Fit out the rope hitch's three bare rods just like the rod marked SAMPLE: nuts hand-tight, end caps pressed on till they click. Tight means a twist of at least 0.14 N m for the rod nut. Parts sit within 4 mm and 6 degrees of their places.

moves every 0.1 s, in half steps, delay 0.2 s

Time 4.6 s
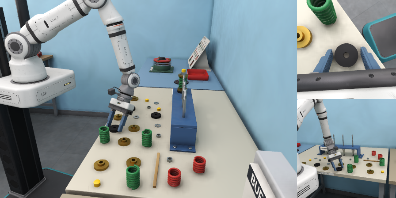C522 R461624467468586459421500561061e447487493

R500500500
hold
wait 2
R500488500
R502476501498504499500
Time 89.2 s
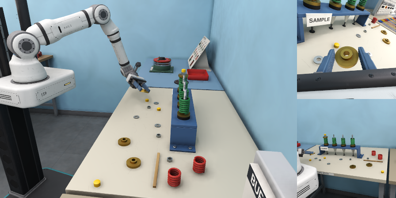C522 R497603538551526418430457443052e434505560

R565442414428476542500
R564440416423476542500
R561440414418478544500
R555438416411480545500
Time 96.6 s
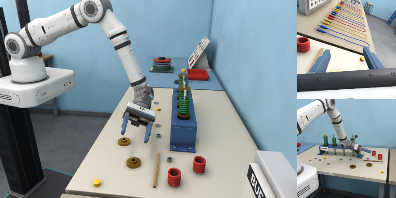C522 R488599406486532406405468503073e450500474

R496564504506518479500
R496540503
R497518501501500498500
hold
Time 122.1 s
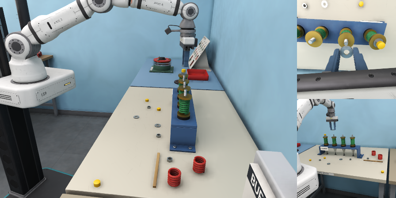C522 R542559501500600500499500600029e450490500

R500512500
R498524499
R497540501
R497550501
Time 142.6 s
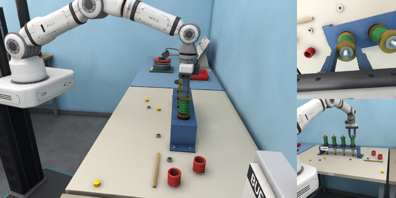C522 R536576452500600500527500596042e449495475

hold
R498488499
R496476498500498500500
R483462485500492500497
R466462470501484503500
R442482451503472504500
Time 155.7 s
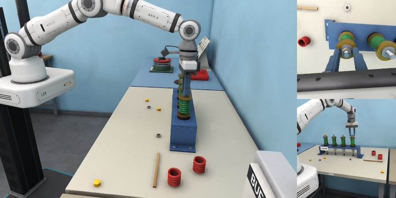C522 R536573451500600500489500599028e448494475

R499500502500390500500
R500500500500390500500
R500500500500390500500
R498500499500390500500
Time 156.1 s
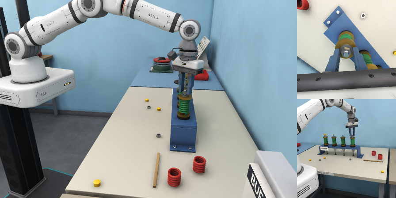C522 R536573451500600500422500563028e448494475

R498498499500390500500
R500498500500396500500
R500500500500406500500
R500500500500432500500
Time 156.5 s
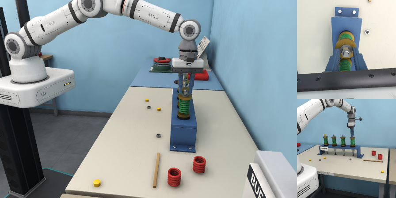C522 R536573451500600500400500491028e448494475

R500500500500466500500
hold
hold
R500498500500500500472
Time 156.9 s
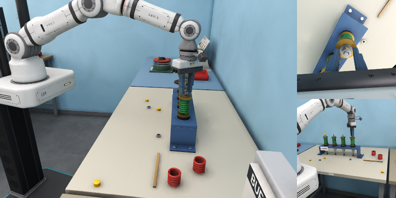C522 R536574451500600500412500453028e448495475

hold
hold
hold
hold
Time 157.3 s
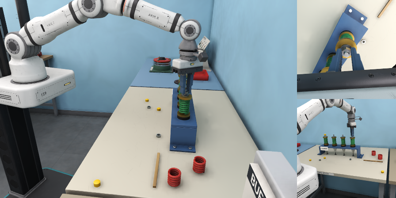C522 R536573451500600500412500453019e448495475

hold
R500500500500518500500
R500500500500550500500
R500500500500578500500
R500500500500598500500
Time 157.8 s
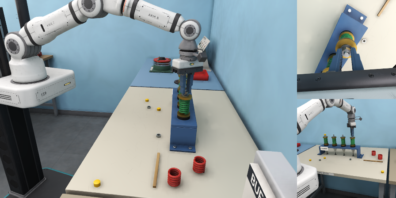C522 R536573451500600500408500460018e448495475

R500500500500606500500
R500500500498610499500
R500500500498610499500
R498500499500610500500
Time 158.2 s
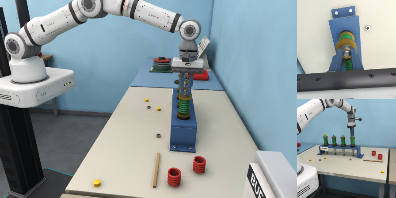C522 R536573451500600500404500528018e448495475

R497500501500610500500
R499500502500610500500
R497500501500610500500
R499500502500610500500
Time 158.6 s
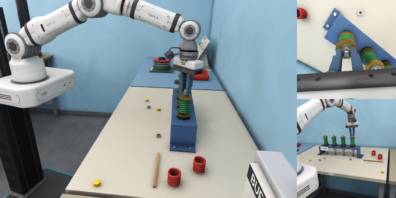C522 R536573451500600500451500587018e448494475

R497500501500610500500
R499500502500610500500
R499500502500610500500
R499500502500610500500
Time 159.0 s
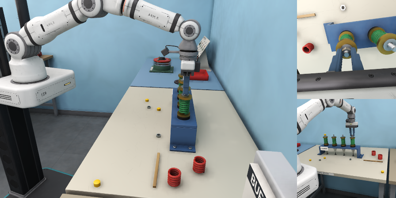C522 R536574451500600500526500597018e448494475

R499500502500610500500
R499500502500610500500
R499500502500610500500
R499500502500610500500
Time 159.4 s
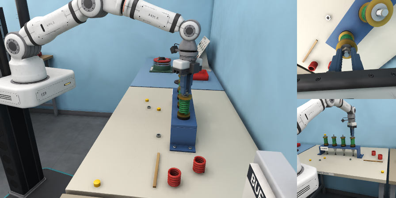C522 R536574451500600500586500551018e448494475

R499500502500610500500
R499500502500610500500
R499500502500610500500
R499500502500610500500
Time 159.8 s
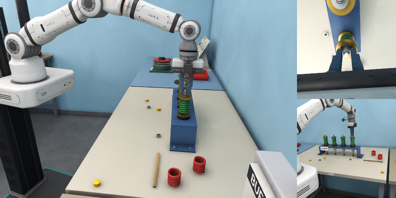C522 R536574451500600500597500476018e448494475

R499500502500610500500
R499500502500610500500
R499500502500604500500
R499500502500594500500
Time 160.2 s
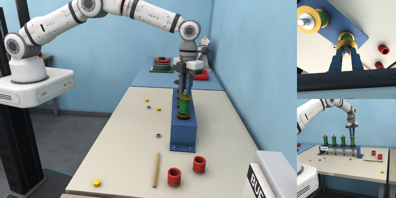C522 R536574451500600500552500415018e448494475

R499500502500568500500
R500500500500534500500
R500500500500510500500
hold
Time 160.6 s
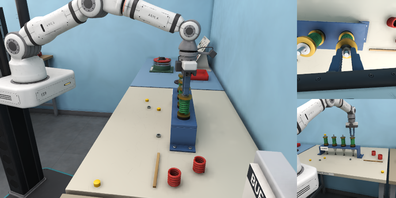C522 R536574451500600500497500400018e448494475

hold
R499500502500500500514
R499500502500500500510
hold
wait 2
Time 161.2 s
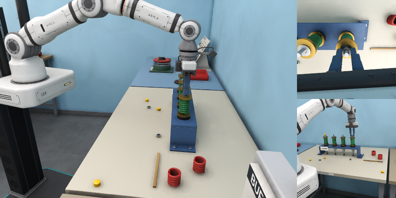C522 R536574451500600500496500400020e448494475

hold
R498498499500482500500
R498498499500452500500
R501500498500422500500
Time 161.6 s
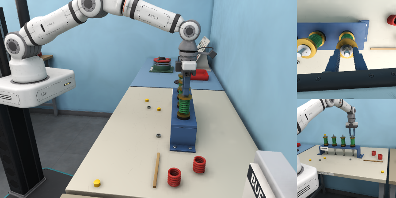C522 R536574452500600500496500400028e448494475

R500500500500404500500
R500500500500394500500
R500498500500390500500
R500500500500390500500
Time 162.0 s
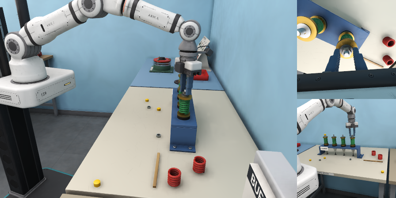C522 R536574451500600500550500414028e448495475

R500500500500390500500
R497500501500390500500
R497498501500390500500
R500498500500390500500
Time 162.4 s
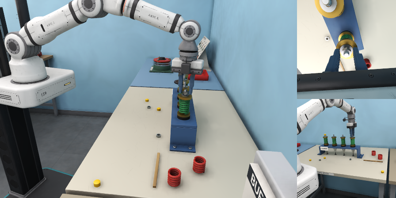C522 R536574451500600500597500474028e448495476

R500498500502390501500
R500500500502390501500
R500500500500390500500
R500500500500390500500
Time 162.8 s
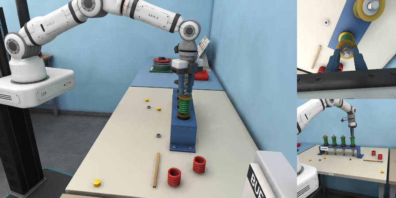C522 R536574451500600500587500549028e448494475

R500500500500390500500
R498500499500390500500
R498500499500390500500
R499498502500390500500
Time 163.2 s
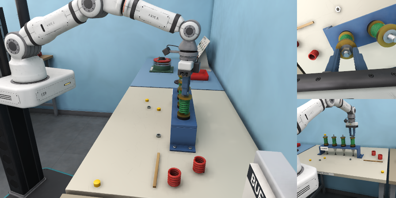C522 R536574451500600500528500596028e448495475

R500498500500392500500
R500500500500392500500
R500500500500390500500
R500500500500390500500
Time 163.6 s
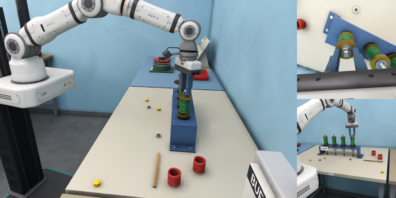C522 R536574451500600500453500588028e448494475

R500498500500390500500
R498498499500390500500
R499500502500390500500
R499500502500396500500
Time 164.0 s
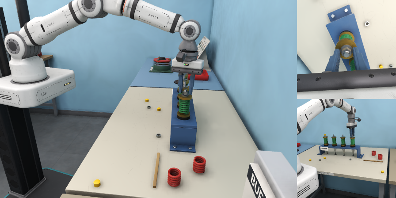C522 R536574451500600500405500530028e448495475

R500500500500406500500
R498498499500432500500
R498500499500466500500
R500500500
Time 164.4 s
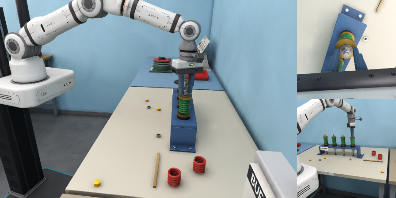C522 R536574451500600500408500461028e448495476

hold
R500498500500500500472
hold
hold
hold
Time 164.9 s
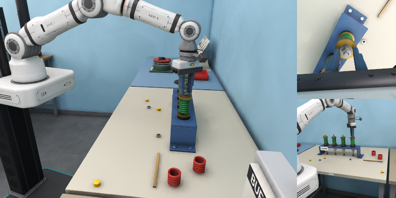C522 R536574451500600500411500454028e448495475

hold
hold
R500500500500518500500
R500500500500548500500
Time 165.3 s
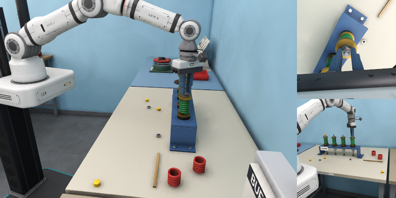C522 R536574451500600500411500454019e448495475

R500500500500578500500
R498500499500598500500
R498500499500606500500
R498500499500610500500
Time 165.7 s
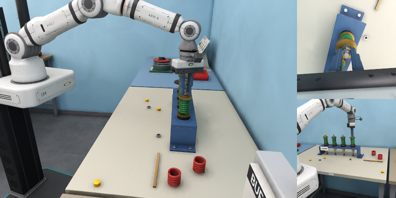C522 R536574451500600500402500482018e448495475

R498500499500610500500
R498500499500610500500
R498500499500610500500
R498500499500610500500
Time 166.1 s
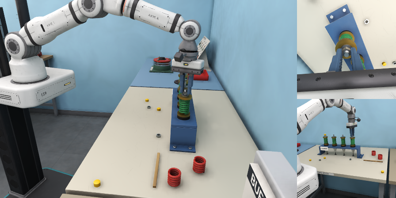C522 R536574451500600500416500555018e448495475

R498500499499610502500
R497500501499610502500
R497500501500610500500
R497500501500610500500
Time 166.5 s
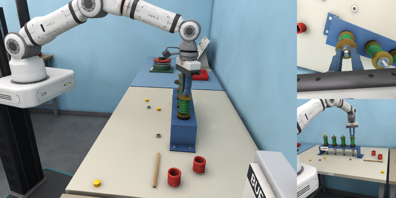C522 R536574451500600500479500598018e448495475

R497500501499610502500
R497500501499610502500
R497500501500610500500
R497500501500610500500
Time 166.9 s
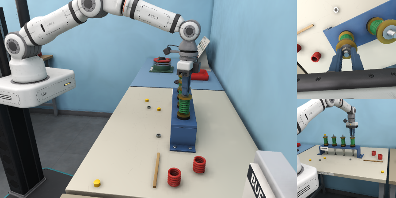C522 R536574451500600500553500585018e448495475

R497500501500610500500
R499500502500610500500
R499500502499610502500
R499500502500610500500
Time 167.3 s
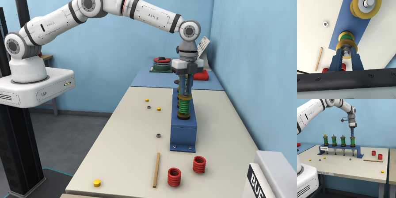C522 R536574451500600500597500523018e448494475

R499500502500610500500
R499500502500610500500
R499500502500608500500
R499500502500608500500
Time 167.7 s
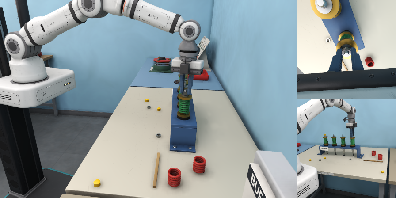C522 R536574451500600500586500448018e448494475

R499500502500604500500
R499500502500594500500
R500500500500568500500
R500500500500534500500
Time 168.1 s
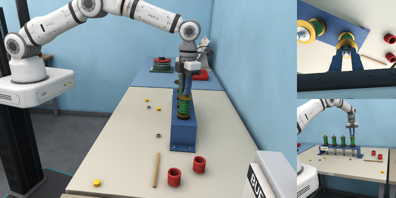C522 R536574451500600500527500404018e448494475

hold
R500500500500502500500
hold
hold
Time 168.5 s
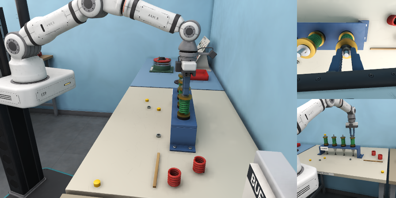C522 R536574451500600500496500400018e448495475

R500500500500500500514
R500500500500500500510
hold
hold
